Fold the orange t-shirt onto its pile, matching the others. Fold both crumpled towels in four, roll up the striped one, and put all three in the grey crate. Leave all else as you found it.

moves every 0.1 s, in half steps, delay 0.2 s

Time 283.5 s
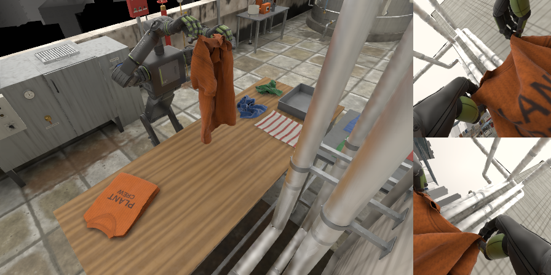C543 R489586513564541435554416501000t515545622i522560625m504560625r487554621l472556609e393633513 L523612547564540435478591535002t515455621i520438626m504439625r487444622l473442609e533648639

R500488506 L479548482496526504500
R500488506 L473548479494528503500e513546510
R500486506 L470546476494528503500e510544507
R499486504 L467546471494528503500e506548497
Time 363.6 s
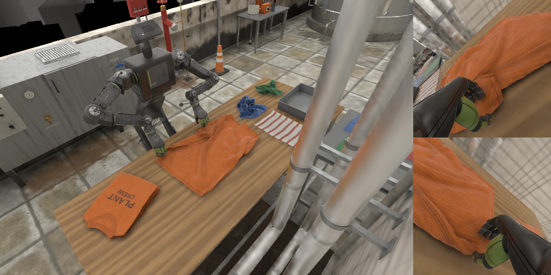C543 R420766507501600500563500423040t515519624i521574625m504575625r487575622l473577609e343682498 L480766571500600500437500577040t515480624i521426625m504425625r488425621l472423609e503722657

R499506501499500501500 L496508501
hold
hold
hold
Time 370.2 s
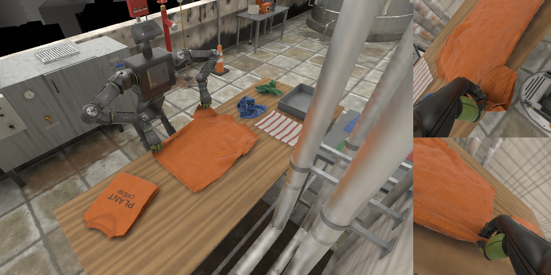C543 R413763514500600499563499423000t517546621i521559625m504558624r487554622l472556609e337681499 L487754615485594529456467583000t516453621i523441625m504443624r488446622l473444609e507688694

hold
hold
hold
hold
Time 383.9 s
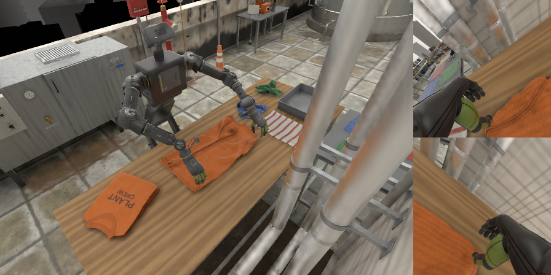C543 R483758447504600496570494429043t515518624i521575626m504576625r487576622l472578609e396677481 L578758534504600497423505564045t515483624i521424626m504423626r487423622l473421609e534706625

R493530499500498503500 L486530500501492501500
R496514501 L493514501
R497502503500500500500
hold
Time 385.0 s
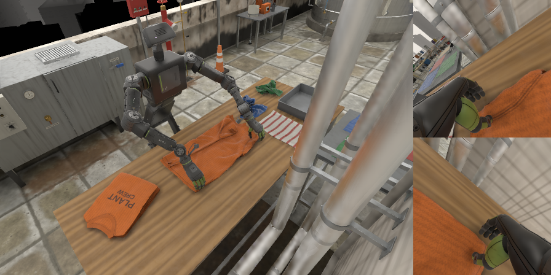C543 R481766447502600498571497430043t515518624i521575626m504576625r487576622l472578609e398680482 L575766534503600498420503559045t515483624i521424626m504423626r487423622l473421609e532709623

hold
R494512506 L492512509
R492524509 L487524513
R494518509 L490520510
L496504504
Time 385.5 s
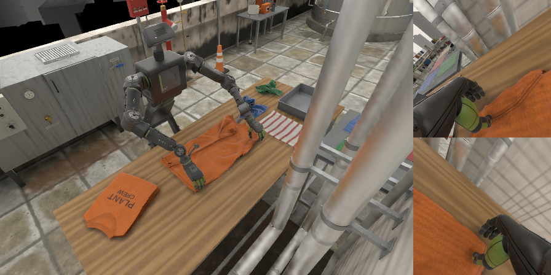C543 R481768447502600498571497430043t515518624i521575626m504576625r487576622l472578609e398681482 L574768535503600498420503559045t515483624i521424626m504423626r487423622l473421609e531710624

hold
R499498501
hold
R497500503 L499500501
R497504503 L499504501
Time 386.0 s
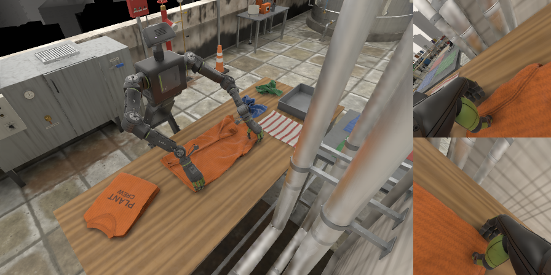C543 R481769448502600498571497429043t515518624i521575626m504576625r487576622l472578609e398682482 L573769535503600498420503559045t515483624i521424626m504423626r487423622l473421609e531711624

R499510501 L499510501
R500514503 L499512501
R499512501 L499512501
L499506501
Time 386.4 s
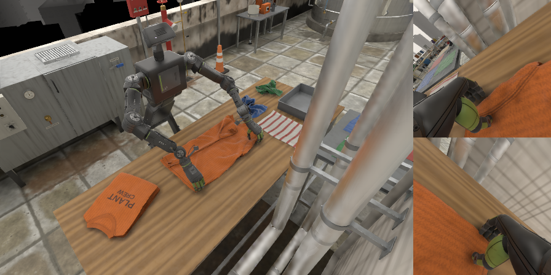C543 R480772448502600498571497429043t515518624i521575626m504576625r487576622l472578609e398684482 L573771535503600498420503559045t515483624i521424626m504423626r487423622l473421609e531712624

R497502503
Rt500501500
Lt499500501
Rt500501500i500498500r500494500l500494500 Lt499499501i500501500m500501500r500505500l500506500
R499502501t501508499i500495499m500498499r500493500l500493500 Lt500494499i500504499m500502499r500507500l500507500
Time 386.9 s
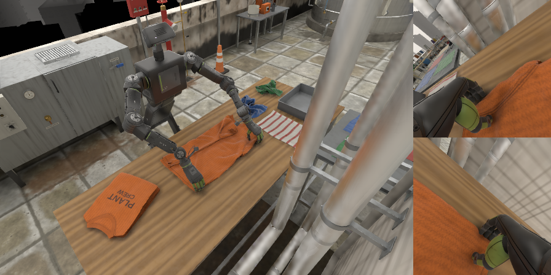C543 R480772448502600498571497429043t515518624i521575626m504576625r487576622l472578609e399684482 L573772535503600498420503559045t515483624i521424626m504423626r487423622l473421609e530712623

Rt501514498i500492499m500496499 Lt500498500i500501500m500501500r500503500l500503500
Rt501517497i500492498m500495499r500497500l501497500 Li500501500m500501500r500498500l500497500
Rt501514497i500492498m500495499r500497500l501497500 Lm501500500r500501500l500501500
Rt500507499i500495499m500496500r500496500l500496500 Lt500493499i500504500m500502500r500503500l500504500
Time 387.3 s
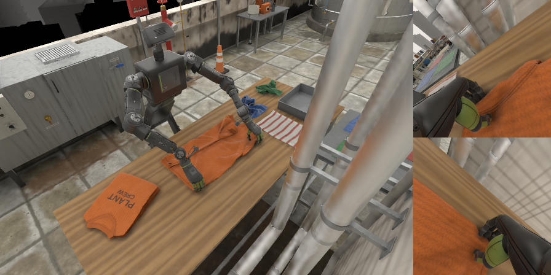C543 R480772448502600498571497429025t516529623i521567624m504572624r487569622l472571609e399684483 L573772535503600498420503559041t515481624i521425625m504425625r487427622l473425609e530712623

Rt500499501i500499501r500496500l500496500 Lt500498500i500501500m500501500r500502500l500503500
Rt499495502m500498501r500496500l500496500 Lt500492499i500504500m500502500r500503500l500502500
Rr500496500l500496500 Lt500501500i500499500r500497500l500497500
Rt500496501 Lt500501500i500501500r500501500l500501500
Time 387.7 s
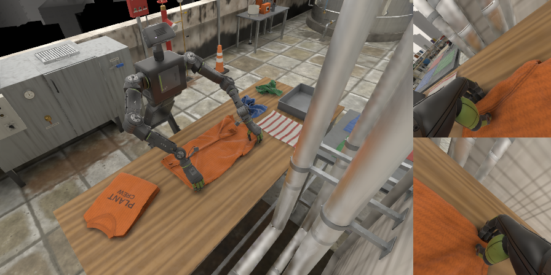C543 R480773448502600498571497430017t516534622i521564624m504568625r487565622l472567609e399684483 L573772535503600498420503559036t515478624i521428625m504426625r487430622l473428609e530712623

Rt500496501i500502500r500501500l500501500 Lt500494499i500504499m500502499r500503500l500504500
Rt500493501i500504500m500502500r500506500l500506500 Lt501487497i500507498m500503499
Rt500492502i500506501m500503501r500508500l500508500 Lt501485497i500507498m500503499
Rm500503500l500506500 Lt501491499i500504500r500502500
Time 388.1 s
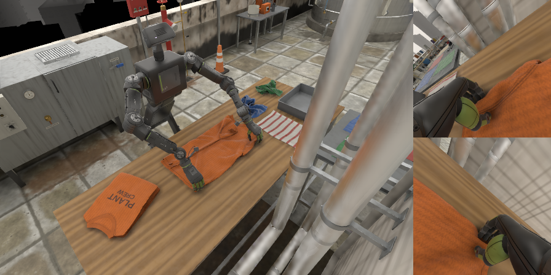C543 R481772448502600498571497429022t515530623i521566625m504568625r487565622l472567609e399684483 L573772535503600498420503559027t515472623i521433624m504429624r487432622l473431609e530712623

Rt500494501r500503500 Lt500499501i500501501r500502500l500502500
Rt500497500i500499500m500499500r500499500l500499500 Lt500502501m500502501r500503500
Rl500499500 Lt499503501r500503500l500503500
Rt500499500i500499500r500496500l500496500 Lr500503500l500503500
Rt500510498i500495499m500499499r500495500l500495500 Lt499503501m500501500l500503500
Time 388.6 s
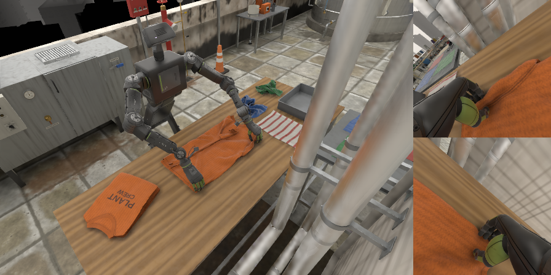C543 R481772448502600498571497429030t515525624i521569625m504570625r487570622l472572609e399684482 L573772535503600498420503559017t516466623i521436625m504431625r488435622l473433609e530712624

Rt501519495i500491497m500496498 Lr500502500
Rt502525492i500488496m501494498 Lt500503501
Rt502520493i499490497m501494499r500498500l500498500 Lt500501500i500501500m500501500
Ri499493499m500495499r500498500l500498500 Lt500497499i500503500m500502500
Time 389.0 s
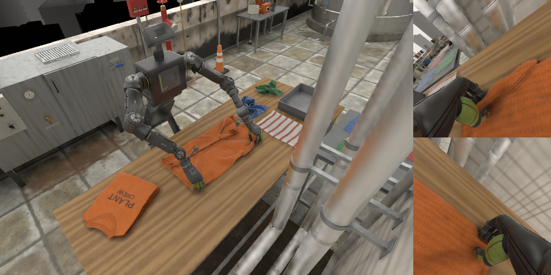C543 R480773448502600498571497429011t516538621i521562623m504566624r487565622l472567609e399684483 L573772535503600498420503559018t515467623i521436625m504432625r488438622l473436609e530712624

Rt501511496i499491498m500496499r500497500l500497500 Lt500494498i500504499m500503499l500501500
Rt502510496i500491498m500496499r500497500l500497500 Lt501486496i499508498m500505499r500501500
Rt501509497r500497500l500497500 Lt502480492i499511496m500506498
Rm500496500r500497500l500497500 Lt502480491i499511496m500506498r500501500l500501500
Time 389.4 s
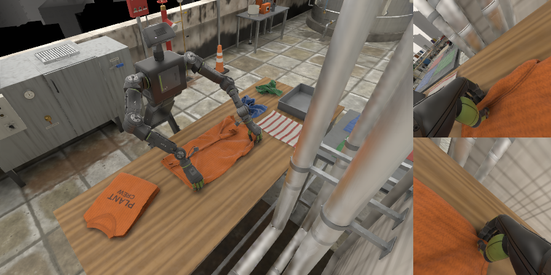C543 R480773448502600498571497430001t516545620i520560624m504562623r487562622l472564609e399684483 L573772535503600498420503559012t516464622i521439624m504435624r488439622l473437609e530712624

Rt502512495i500489497m500495500r500497500l500497500 Lt502483492i500511496m500505498r500502500l500502500
Rt502516493i500487496m500494499 Lt503483492m500504499r500502500
Rt502517492i499486495m500494498r500498500l501498500 Lt503482492i500512496r500502500l500502500
Rt502519491i499485494m500494497r500498500l501498500 Li499513496m500504499r500502500l500502500
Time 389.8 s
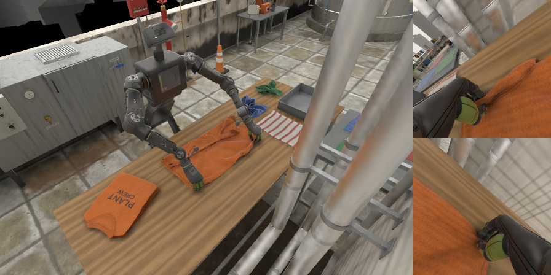C543 R480773448502600498571497429000t517545621i521559625m504559625r487558622l472560609e399684483 L573773535503600498420503559001t516457620i521441624m504441623r488441622l473439609e530712624

Rm500493497r500498500l500498500 Lt502482492r500502500
Ri499484494 Lt502481491i499514495m500505499r500502500l500502500
Rr500499500l500499500 Li499515495m500505499r500502500l500502500
Rt502519490r500499500 Lt503480490m500506498r500502500
Rm501493497r500499500l500499500 Li500516494l500502500
Lt503479490m501506498r500501500
Lr500501500
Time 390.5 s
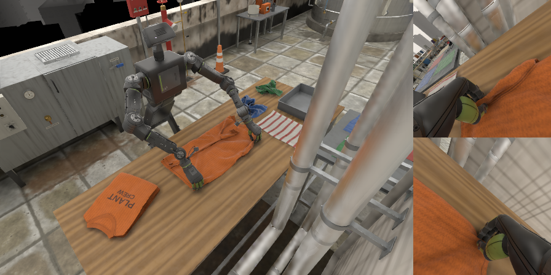C543 R480773448502600498571497429000t516545621i521559625m504559624r487555622l472557609e399684482 L573772535503600498420503559000t516457621i520442625m504442624r488444622l473442609e530712624

Ri499483494 Lt502478490r500501500
Li498516494r500501500l500501500
Rt502520490r500499500 Lr500501500
Rm500493497l500499500 Lt502478489i498517493m500507497r500501500l500501500
Ri500483493 Li498518493r500501500
Rt503521490m500492497
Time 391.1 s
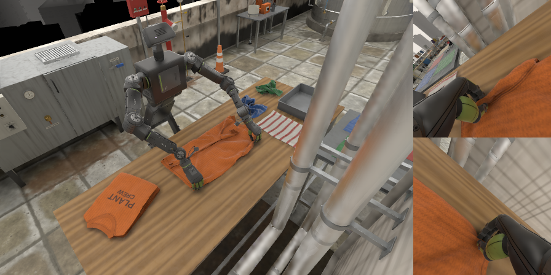C543 R481772448502600498571497429000t516545621i520559625m504559624r487554622l472556609e399684482 L573772535503600498420503559000t517456622i522442625m505442624r488446622l472445609e530712624

hold
Rr500499500 L499496501501500501500t503477489l500501500
R497492503503500503500i500482493 L497490506501500504500r500501500
R496484504504500504500 L494480509503502506500
R493474507507500507500l500499500 L492470511506504506500m500507497e513478504
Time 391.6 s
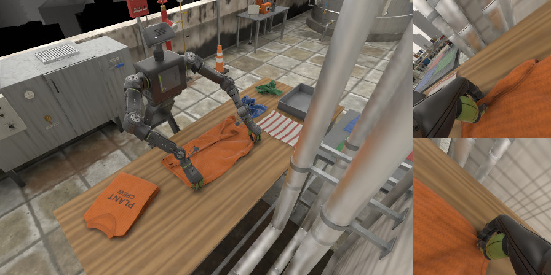C543 R480772448502600499571498429000t516545621i520559625m504558625r487553622l472555609e399684482 L573772535501600499420502560000t516456622i520441626m504443624r488447622l472446609e531712624

R490468510509500508500t503521489 L489464514507506510500t503477488
R489470511509500508500 L487464518509506511500
R484474513510500510500e504474499 L484466518509504511500
R483474514513500513500 L482468518510504513500
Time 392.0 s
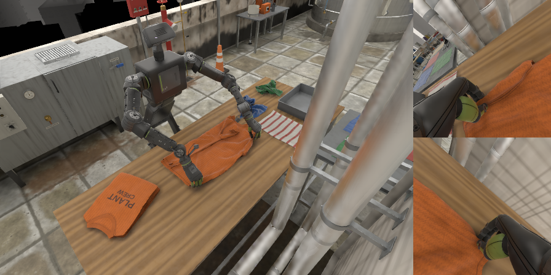C543 R478767449496600504571506430000t516545621i520559626m504558625r487553622l472554609e398679482 L571765538495600504422494562000t515456622i519441626m504443624r488448622l473446609e533707626

R483472514514500514500 L482470521513506516500
R480476517514502514500 L479476524516506516500
R477480520514500514500 L476478524516506516500
R477488523516500516500 L475486526513506516500
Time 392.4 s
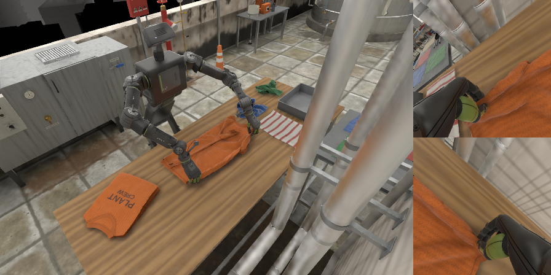C543 R474762453486598514569520431000t516545621i520559626m504558625r487553622l472554609e398674481 L567759543485598513426480564000t515456622i519441626m504443624r488448622l473446609e535704626

R479492521514500514500 L476492527513504516500
R482498521513500513500 L476502527514504514500
R480506520513500513500 L476508524513504513500
R480512520513500513500 L476516524513504513500
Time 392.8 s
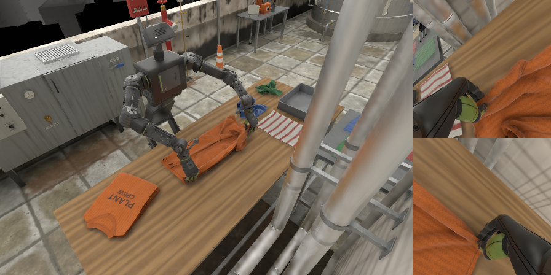C543 R469760457476594524567534434000t516545622i520559626m504558625r487553622l472554609e398673481 L561758549475594524431465564000t515456622i519441626m504443624r488448622l473446609e536702627

R482514518513500513500 L476520524513504513500
R484514516510500510500 L480518520510504510500
R487512513507500507500 L486514514506504506500
L492508509503502503500
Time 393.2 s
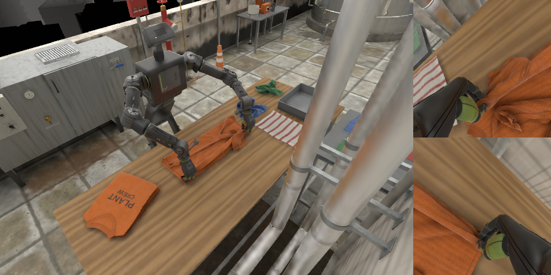C543 R465763461467589533563546437000t516545622i520559626m504558625r487553622l472554609e399675482 L556762554467589533437454562000t515456622i519441626m504443624r488448622l473446609e535703627

R499500504
hold
hold
hold
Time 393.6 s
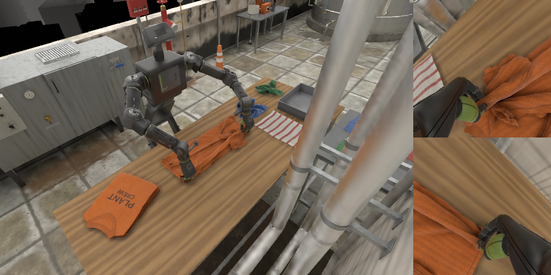C543 R465764462466588534562548438000t516545622i520559626m504558625r487553622l472554609e400676482 L555763554466588534438452562000t515456622i519441626m504443624r488448622l473446609e535704627

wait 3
R497506503 L499508501
R496516504 L500518500
R496522504 L501524499
R497520503 L501522499
R499510501
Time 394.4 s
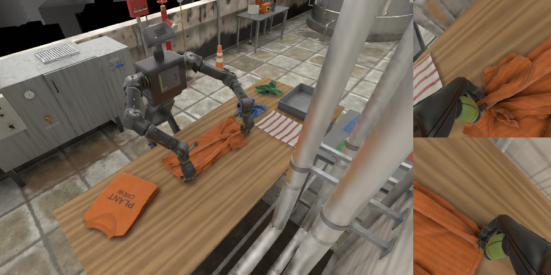C543 R464766462466588534562548438000t516545622i520559626m504558625r487553622l472554609e400677482 L555765554466588534438452562000t515456622i519441626m504443624r488448622l473446609e535705626

R499502501 L499502501
hold
hold
hold
Rt503520490 Lt503478489
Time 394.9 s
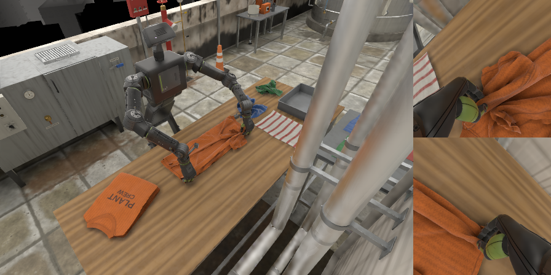C543 R464769463466588534562548438000t516545622i520559626m504558625r487553622l472554609e401679482 L556768554467588534438452562000t515456622i519441626m504443624r488448622l473446609e534706626

Rt501509495i501490496m500497498r500504500l500505501 Lt502489495i501510496m500502499r500495500l499495501
Rt500492501i501501499m500505500r500507499l499509501 Lt500506501i501499499m500495501r500490500l500491500
Rt499483503i501507500m500509501r500512500l500511500 Lt499516502i501492500m500491501r500485500l500488500
Rt499481503i500509500m500509501r500511500l501506499 Lt499518502i500491500m500491500r500490500
Rt499488502l501506499 Lm500495500l500494500
Rt500496500 Lt500504500i500498500l500497500
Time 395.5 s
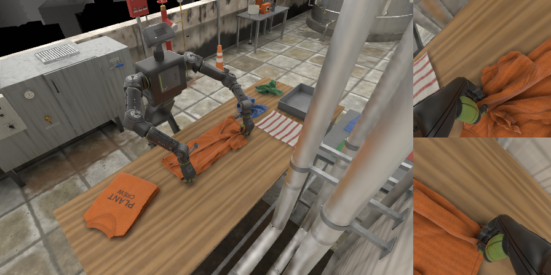C543 R464769463466588534562548438015t515534624i521563625m504564625r487563622l472564610e401679482 L556769554467588534438452562014t515466624i521437625m504436625r488435622l472435609e534706625

Ri500502501l500503500
Rm500499500 Lt500499500
hold
hold
R504480496t500499500i500503500m500502500r500501500l500502500e510488501 L503476497t500501500i501498500m500499500r500498500l500498500
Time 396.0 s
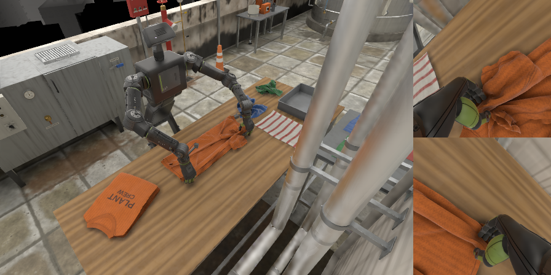C543 R464769463466588534562548438025t515527624i521567625m504567625r487567622l472569609e401679482 L556768554467588534438452562025t515473624i521434625m504433625r488433622l472431609e534706625

R508458491499500499500t500497500i500505500m500504500r500503500l500504500 L507456493t500503500i501495500m500497500r500496500l500496500
R508440491494500494500 L513450487496500496500i500496500r500497500l500497500
R501432496490500490500t500497500m500503500r500503500l500503500 L513458482490500490500t500503500m500497500r500497500l500497500
R496428499483500483500 L507470476484500484500
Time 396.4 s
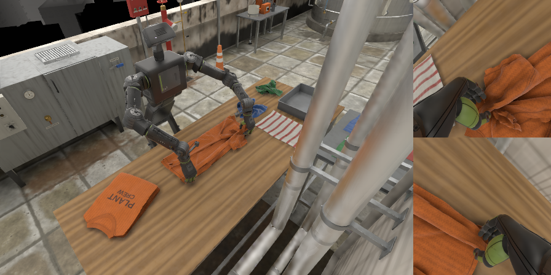C543 R466762461468589532563546437031t515524624i521571625m504570625r487570622l472572609e400674482 L557762552467589533437454563030t515476624i521430625m504431625r488430622l472428609e535703625

R489434503479500479500t500497500i500501500m500502500r500502500l500502500 L499482470480500480500t500503500i500498500m500498500r500498500l500498500
R482440504477500477500e436462499 L490488462479500479500e500502503
R477444506477500477500t500497500i500502500m500502500r500502500l500502500 L484490453479500479500t500503500i500498500m500498500r500498500l500498500
R472450509479500479500r500502500l500502500 L477492446479500482500l500498500
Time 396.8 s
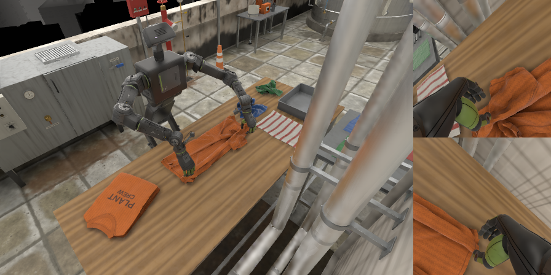C543 R465748460481597518568526432036t515522624i521572626m504572625r487572622l472574609e386665481 L558758545480596521432471568035t515478624i521428625m504428625r487428622l472426609e535703626

R465458513479500479500i500502500m500502500r500502500l500502500 L472494444479500482500i500498500m500498500r500498500l500498500
R466470514483500483500i500501500 L473496451483500483500
R473480513487500487500 L477498463487500487500
R486490509 L487498482
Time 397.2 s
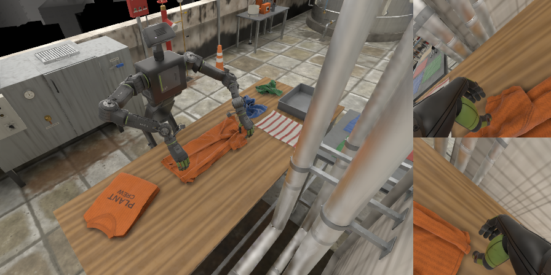C543 R459740461496600504571506429039t515520624i521574626m504574625r487574622l472576609e374663482 L554757533493599508430489570039t515480624i521426625m504426625r487426622l472424609e534705624

R497496506499500499500
hold
hold
L500498503
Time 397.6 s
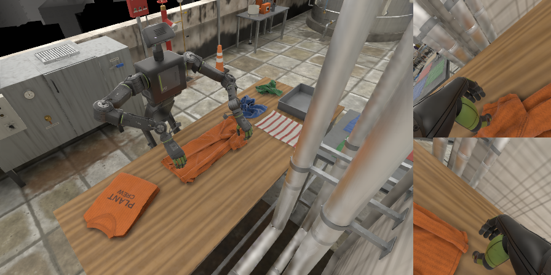C543 R457738462500600500571500429040t515520624i521574626m504574625r487575622l472577609e367664483 L552757529497600504429495571039t515480624i521425625m504426625r487425622l472423609e533707622

hold
L497502500499498499500i500501500r500501500
L496508499
L494518494499498499500t501497500r500502500l500501500
L493526490497496497500t501491499i500503500m500502500
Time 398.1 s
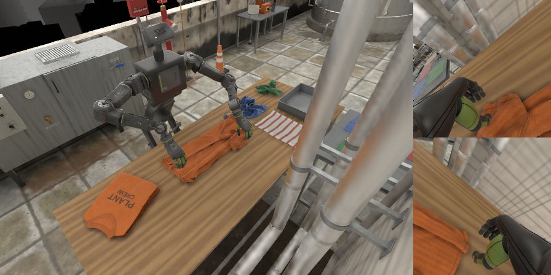C543 R457738462500600500571500429040t515520624i521574626m504574625r487575622l472577609e367664483 L552757529497600503429496570039t515480624i521426625m504426625r487426622l472423609e532707622

L489532489497496497500t500497500i500502500m500501500r500502500l500502500
L489532489497496497500t501490498i500506499m500504499l500502500
L490528490497496497500t500501500i500501500m500501500l500502500
L493520493497496497500t500496500i500502500m500502500
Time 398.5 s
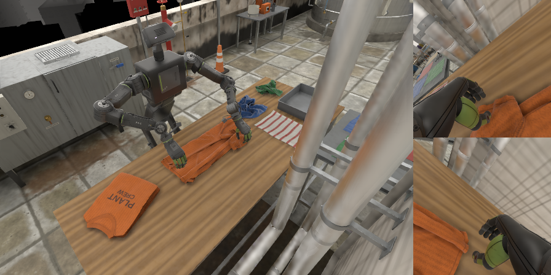C543 R457738462500600500571500429040t515520624i521574626m504574625r487575622l472577609e367664483 L551764526499600502427498569032t515475624i521429625m504427625r487428622l472425609e530711619

L496512496t499506502i500498501m500500501
L497504500
hold
Lt500502500
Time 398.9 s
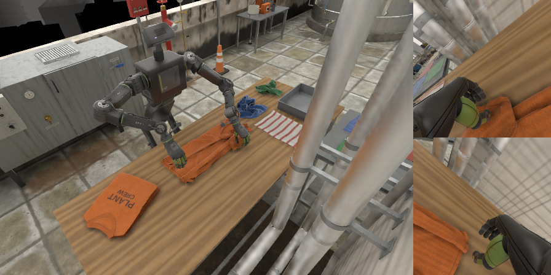C543 R457738462500600500571500429040t515520624i521574626m504574625r487575622l472577609e367664483 L549768524500600500426500567030t515474624i521430625m504429625r487428622l472426609e528713618

hold
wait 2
L503498503
hold
hold
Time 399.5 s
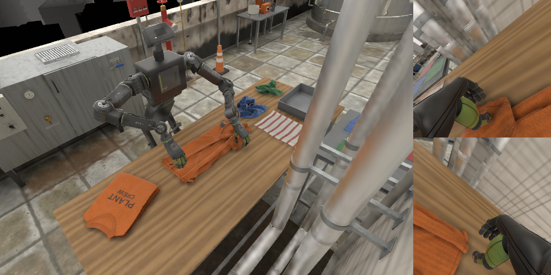C543 R457738462500600500571500429040t515520624i521574626m504574625r487575622l472577609e367664483 L549768524500600500426500567033t515477625i521429626m504429626r487428622l472426609e528713618

hold
L500500503
L499504501
L497510503
L499512504
L500512503
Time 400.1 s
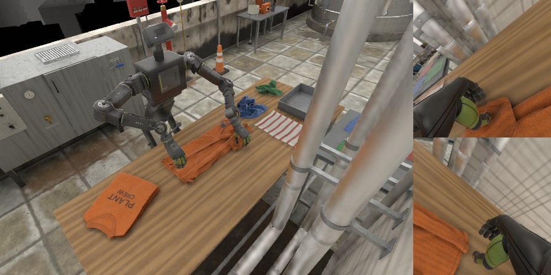C543 R457738462500600500571500429040t515520624i521574626m504574625r487575622l472577609e367664483 L549769524500600500426500567033t515477625i521429626m504429626r487428622l472426609e528714618

L500510500
L499508501
L500506503
hold
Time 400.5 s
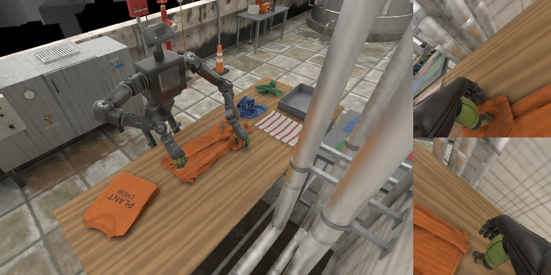C543 R457738462500600500571500429040t515520624i521574626m504574625r487575622l472577609e367664483 L549772524500600500426500567033t515477625i521429626m504429626r487428622l472426609e527715618

hold
hold
Lt501498500i500502500m500501500r500507500l500506500
Lt501492498i500504499m500502499l500507500
Lt500495500i500504500m500505500r500503500l500503500
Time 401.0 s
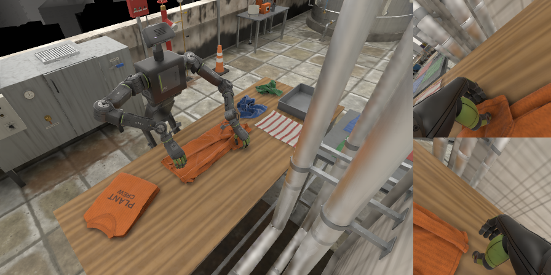C543 R457738462500600500571500429040t515520624i521574626m504574625r487575622l472577609e367664483 L549772524500600500426500567034t515478625i521429626m504429626r487429622l472427609e527715617

Lt501491498i500505499m500503499r500502500l500503500
Lt500500501i500501500m500503500r500499500l500499500
Lt501492498i500505499m500502499r500504500l500504500
Lt501483495i499509498m501505499
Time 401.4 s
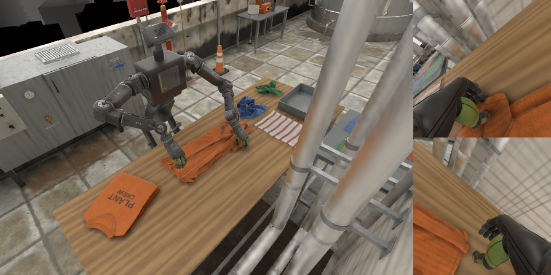C543 R457738462500600500571500429040t515520624i521574626m504574625r487575622l472577609e367664483 L549772524500600501426500567021t515470624i521435625m504433625r487434622l472433609e527715617

Lt502476491i499514496m501507498r500504500l500504500
Lt502480492i500511496m500507498r500503500l500503500
Li500509497m500505499r500503500l500503500
Lt502487494i500510496m500504499r500503500l500503500
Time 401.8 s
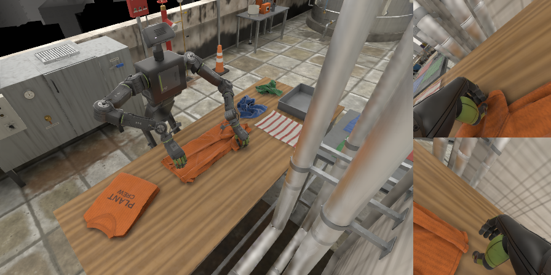C543 R457738462500600500571500429040t515520624i521574626m504574625r487575622l472577609e367664483 L550773525500600501426500567000t516456620i521442623m504440623r487439622l472437609e527715618

Lt502485493i499512496m500504499r500503500l500503500
Lt502484493i499513496m500505499r500503500
Li499514496l500502500
Lt502483492i499515495m500505498r500502500l500502500
